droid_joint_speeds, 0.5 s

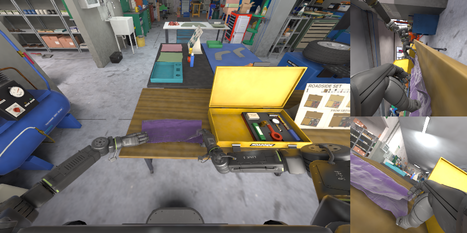R joints 60 50 -114 113 -34 -63 127, 493 -150 834, 52 20 -83, 85 -1 53, 55, tips 13 8 105, 18 76 104, 4 75 104, -11 71 102, -24 73 92. L joints 10 51 -34 95 129 -36 -134, 485 185 843, 66 -38 -65, 15 91 -38, 50, tips 13 -8 105, 17 -71 105, 4 -70 105, -11 -71 103, -24 -73 92. Torso joints 753. Base. Head 0 48. Camera 133 0 1422, 67 0 -74, 0 -100 0

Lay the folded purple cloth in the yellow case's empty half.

[0.24, 0.20, -0.11, 0.27, 0.28, 0.16, -0.28, 0.37, 0.000, 0.000, 0.000, 0.000, -0.008, 0.002, 0.000, -0.006, 0.001, 0.000, 0.000, 0.000, 0.000, 0.000, 0.000, -0.05, 0.24, -0.09, 0.30, -0.10, 0.18, 0.30, 0.38, 0.000, 0.000, 0.000, 0.000, 0.000, 0.000, 0.000, 0.000, 0.000, 0.000, 0.000, 0.000, 0.000, 0.000, 0.000, -0.002, 0.000, 0.000, 0.000, 0.00, 0.00]
